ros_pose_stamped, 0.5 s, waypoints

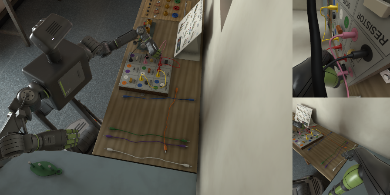R 321 -280 378, -31 39 -87, 77 64 1, 96, tips 15 -12 123, 21 106 124, 4 106 125, -13 107 122, -28 104 102. L 294 617 69, 63 41 -66, -53 85 1, 1, tips 14 -35 124, 16 -58 126, 7 -46 62, -10 -43 56, -22 -42 51. Base. Camera 825 -480 1247, -29 51 -81, 85 53 2
right_pose: {position: {x: 0.3210, y: -0.2802, z: 0.3779}, orientation: {x: -0.410, y: -0.875, z: -0.112, w: 0.231}}
right_gripper: {position: 0.0960}
right_thumb: {thumb_x: 0.0149, thumb_y: -0.0121, thumb_z: 0.1231}
right_index: {index_x: 0.0211, index_y: 0.1057, index_z: 0.1242}
right_middle: {middle_x: 0.0040, middle_y: 0.1063, middle_z: 0.1253}
right_ring: {ring_x: -0.0125, ring_y: 0.1067, ring_z: 0.1216}
right_little: {little_x: -0.0281, little_y: 0.1044, little_z: 0.1022}
left_pose: {position: {x: 0.2936, y: 0.6167, z: 0.0688}, orientation: {x: -0.249, y: 0.876, z: 0.120, w: 0.396}}
left_gripper: {position: 0.0012}
left_thumb: {thumb_x: 0.0141, thumb_y: -0.0353, thumb_z: 0.1243}
left_index: {index_x: 0.0157, index_y: -0.0576, index_z: 0.1260}
left_middle: {middle_x: 0.0069, middle_y: -0.0455, middle_z: 0.0625}
left_ring: {ring_x: -0.0100, ring_y: -0.0434, ring_z: 0.0560}
left_little: {little_x: -0.0219, little_y: -0.0416, little_z: 0.0508}
base: {forward: 0.0000, left: 0.0000, turn_left: 0.000}

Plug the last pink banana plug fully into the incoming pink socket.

right_pose: {position: {x: 0.3212, y: -0.2796, z: 0.3780}, orientation: {x: -0.410, y: -0.875, z: -0.112, w: 0.231}}
right_thumb: {thumb_x: 0.0149, thumb_y: -0.0120, thumb_z: 0.1231}
right_index: {index_x: 0.0211, index_y: 0.1056, index_z: 0.1243}
left_pose: {position: {x: 0.2923, y: 0.6194, z: 0.0626}, orientation: {x: -0.250, y: 0.877, z: 0.121, w: 0.392}}
left_gripper: {position: 0.0000}
left_thumb: {thumb_x: 0.0164, thumb_y: -0.0516, thumb_z: 0.1185}
left_index: {index_x: 0.0188, index_y: -0.0403, index_z: 0.1199}
left_middle: {middle_x: 0.0068, middle_y: -0.0455, middle_z: 0.0632}
left_ring: {ring_x: -0.0102, ring_y: -0.0427, ring_z: 0.0564}
left_little: {little_x: -0.0216, little_y: -0.0416, little_z: 0.0508}
base: {forward: 0.0000, left: 0.0001, turn_left: 0.000}
